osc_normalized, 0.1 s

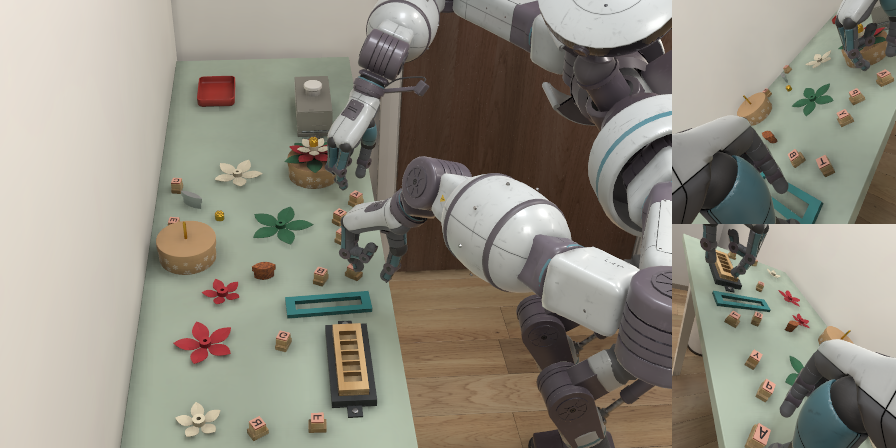R 590 -136 864, 0 0 -100, 71 70 0, 19, tips 21 30 153, 23 83 154, 9 54 93. L 581 188 892, 0 0 -100, -85 52 0, 18, tips 22 -30 153, 23 -83 155, 8 -54 93. Base. Camera 732 1426 1920, -6 -80 -60, -100 7 1

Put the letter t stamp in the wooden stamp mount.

[0.000, 0.000, 0.000, 0.000, 0.000, 0.000, 0.72, 0.000, -0.015, 0.001, -0.001, 0.023, 0.002, 0.000, 0.004, 0.008, 0.042, -0.108, -0.047, -0.001, 0.002, -0.032, 0.74, 0.000, 0.009, 0.001, -0.001, -0.027, 0.002, 0.000, -0.003, 0.011, 0.000, 0.000, 0.000]
